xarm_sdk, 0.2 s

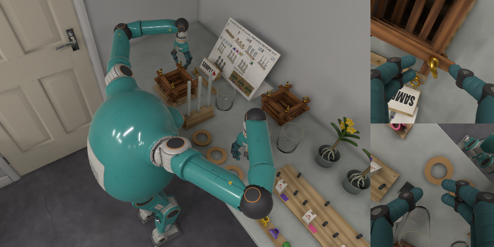R 305 -313 206, -1 -1 -100, -70 71 0, 25, tips 0 -22 146, 12 21 147, -12 20 146. L 445 393 137, -1 0 -100, -43 90 0, 46, tips 0 32 145, 12 -31 146, -12 -31 146. Base. Camera -232 -705 1178, 34 53 -78, 85 -53 1
right.set_servo_cartesian([305.0, -312.7, 206.0, -179.8, -0.6, -135.5])
right.set_gripper_position(172)
right.move_thumb(0.0, -21.9, 145.7)
right.move_index(11.5, 21.0, 146.7)
right.move_middle(-11.5, 20.4, 146.2)
left.set_servo_cartesian([445.2, 393.3, 136.6, 179.8, -0.5, -154.7])
left.set_gripper_position(312)
left.move_thumb(0.0, 32.2, 145.3)
left.move_index(11.5, -31.1, 146.5)
left.move_middle(-11.5, -31.3, 146.5)
base.move(0.0, 0.0, 0.0)

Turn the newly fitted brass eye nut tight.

right.set_servo_cartesian([305.0, -312.7, 206.0, -179.8, -0.7, -135.5])
right.set_gripper_position(170)
right.move_thumb(0.0, -21.3, 145.7)
right.move_index(11.5, 20.5, 146.6)
right.move_middle(-11.5, 20.5, 146.2)
left.set_servo_cartesian([445.0, 393.2, 136.5, 179.7, -0.5, -154.9])
left.set_gripper_position(228)
left.move_thumb(0.0, 18.2, 146.3)
left.move_index(11.5, -21.1, 147.5)
left.move_middle(-11.5, -30.9, 146.4)
